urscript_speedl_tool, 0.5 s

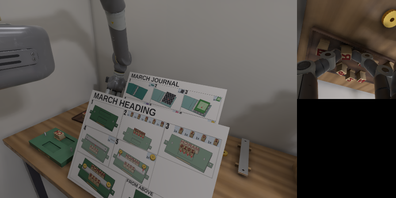R -205 427 868, -25 97 3, -7 1 -100, 17, tips 0 -22 175, 30 111 168, 0 18 178, -30 118 163. Base. Camera 1265, 1 42 91, 100 -2 0

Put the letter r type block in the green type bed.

speedl(in_tool([-0.009, -0.001, -0.034, 0.00, 0.00, 0.00]), a=5)
rq_move(251)
set_thumb([0.000, 0.000, 0.000])
set_index([0.000, -0.005, 0.005])
set_middle([0.000, 0.000, 0.000])
set_ring([0.000, -0.025, 0.017])
set_base([0.000, 0.000, 0.000])
